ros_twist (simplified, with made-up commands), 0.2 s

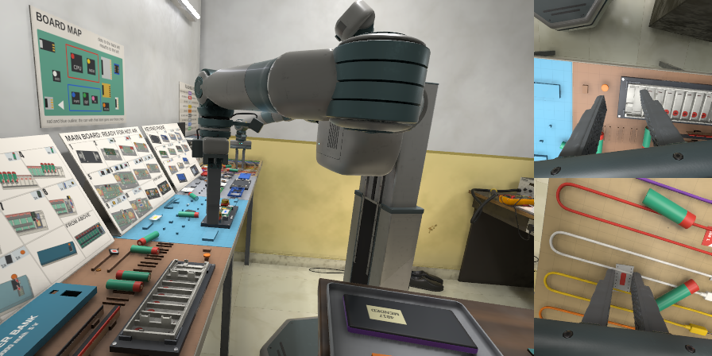R 292 -899 12, 0 0 -100, 99 -11 0, 24. L 505 280 132, 0 0 -100, 1 100 0, 50. Base. Camera 533 894 352, -22 -95 -21, -97 21 7

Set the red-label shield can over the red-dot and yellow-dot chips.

right_twist: {linear: {x: -0.001, y: -0.001, z: 0.050}, angular: {x: 0.00, y: 0.00, z: 0.00}}
right_gripper: {position: 0.000}
left_twist: {linear: {x: 0.000, y: 0.000, z: 0.000}, angular: {x: 0.00, y: 0.00, z: 0.00}}
left_gripper: {position: 0.050}
cmd_vel: {linear: {x: 0.000, y: 0.000}, angular: {z: 0.00}}
